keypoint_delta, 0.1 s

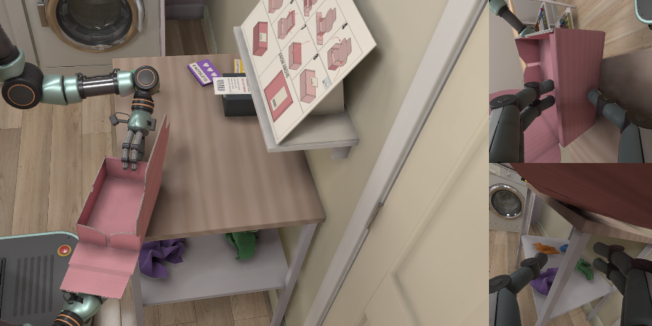R -221 1212 654, 36 9 93, 87 -40 -30, 60, tips 0 -39 145, 12 37 147, -12 38 146. L -184 1114 906, -8 53 -85, 13 85 51, 43, tips 0 32 145, 12 -28 147, -12 -28 147. Base. Camera 1967, 8 76 64, 99 -10 0

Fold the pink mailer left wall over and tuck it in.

R500500500496502501504498499t500499500i500500500m500500500 L502503500497504503497496498t500499500i500498500m500497500 B500500500
